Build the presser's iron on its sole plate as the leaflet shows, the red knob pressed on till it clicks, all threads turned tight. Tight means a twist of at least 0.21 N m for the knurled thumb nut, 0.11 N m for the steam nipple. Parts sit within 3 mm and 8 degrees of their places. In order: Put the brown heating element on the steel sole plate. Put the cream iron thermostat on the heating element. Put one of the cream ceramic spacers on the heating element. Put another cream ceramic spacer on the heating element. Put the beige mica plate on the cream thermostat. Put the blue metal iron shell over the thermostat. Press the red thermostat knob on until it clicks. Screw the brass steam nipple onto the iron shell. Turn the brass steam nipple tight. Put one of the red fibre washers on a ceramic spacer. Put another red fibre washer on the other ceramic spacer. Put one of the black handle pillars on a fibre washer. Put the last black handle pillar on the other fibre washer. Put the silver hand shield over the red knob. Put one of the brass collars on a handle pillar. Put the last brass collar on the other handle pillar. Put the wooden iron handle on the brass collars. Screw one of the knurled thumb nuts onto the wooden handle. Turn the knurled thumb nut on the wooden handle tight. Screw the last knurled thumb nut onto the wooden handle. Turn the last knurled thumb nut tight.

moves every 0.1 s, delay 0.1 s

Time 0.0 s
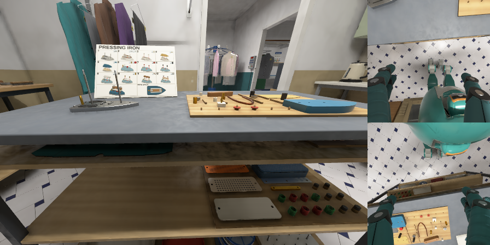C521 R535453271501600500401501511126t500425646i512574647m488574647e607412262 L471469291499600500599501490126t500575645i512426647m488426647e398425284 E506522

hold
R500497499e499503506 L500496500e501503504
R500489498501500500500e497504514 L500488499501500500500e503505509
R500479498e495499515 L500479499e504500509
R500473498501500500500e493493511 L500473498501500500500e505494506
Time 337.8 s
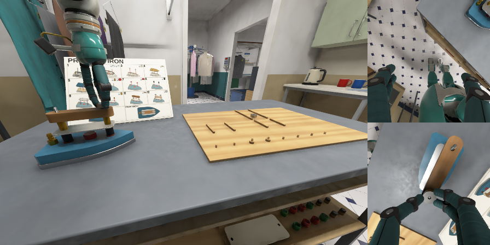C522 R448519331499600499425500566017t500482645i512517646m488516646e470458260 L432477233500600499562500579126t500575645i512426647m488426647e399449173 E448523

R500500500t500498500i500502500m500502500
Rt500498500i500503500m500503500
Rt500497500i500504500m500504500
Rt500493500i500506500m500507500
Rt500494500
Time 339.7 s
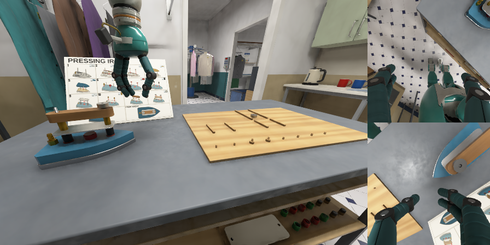C522 R471515341499600499404499527036t500473646i512526647m488526647e471452266 L432477233500600500562500579126t500575645i512426647m488426647e399449173 E448523

R549511520501471499500
R549510521501471500500
R549512520500472500500
R548511521500472500500
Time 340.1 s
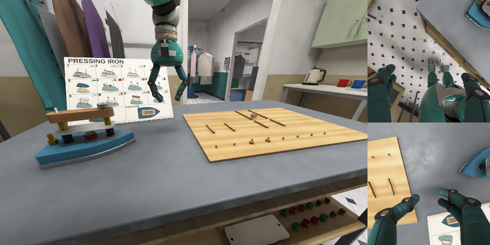C522 R495520351499600499402499480036t500473646i512526647m488526647e473451281 L432478233500600500562500579126t500575645i512426647m488426647e399449173 E448523

R548511521501471499500e511497536
R548511520501471499500
R548511519500472500500
R549510520500472500500
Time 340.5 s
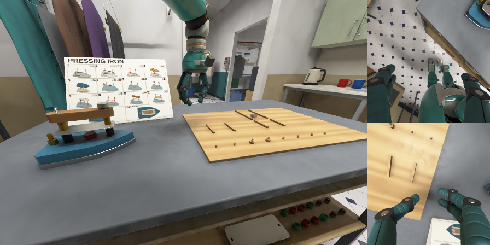C522 R516525359500600499419499441036t500473646i512526647m488526647e479450297 L432478233500600500562500579126t500575645i512426647m488426647e399449173 E448523

R549510521501471500500
R548511521501471500500
R548511521501472500500
R548511520500472500500
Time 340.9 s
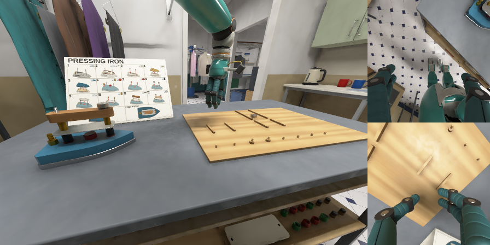C522 R535529367500600499446499416036t500473646i512526647m488526647e486451311 L432477233500600500562500579126t500575645i512426647m488426647e399449173 E448523

R549511520500472500500e534503536
R549511520501472500500
R548511520501472500500
R548511520501472500500
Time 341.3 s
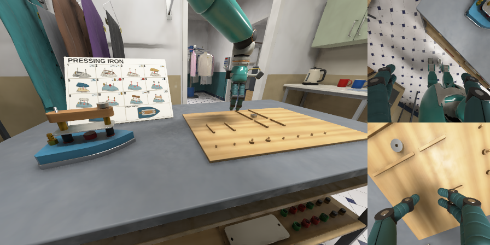C522 R556534376500600499485499401036t500473646i512526647m488526647e501453327 L432477233500600500562500579126t500575645i512426647m488426647e399449173 E448523

R548511520501472500500
R546510519501473500500
R542509517501475500500
R532507513501481500500
